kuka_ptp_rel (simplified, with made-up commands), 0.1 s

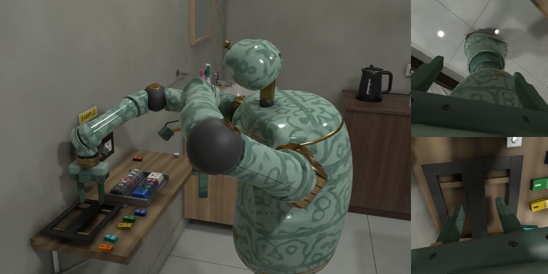R joints 107 30 -110 78 126 -90 -1, 576 -188 915, -1 0 -100, -96 27 1, 51. L joints 134 38 -86 136 -87 106 -115, 279 122 1112, 0 0 -100, 0 -100 0, 110. Torso joints 286. Base. Camera 409 1041 1567, -14 -93 -35, -99 15 2

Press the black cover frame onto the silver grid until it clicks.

R: PTP_REL {A1 -0.58, A2 -0.61, A3 -0.19, A4 -0.82, A5 -0.46, A6 0.57, A7 1.21}
L: PTP_REL {A1 0.00, A2 0.06, A3 0.01, A4 0.04, A5 0.01, A6 0.00, A7 -0.01}
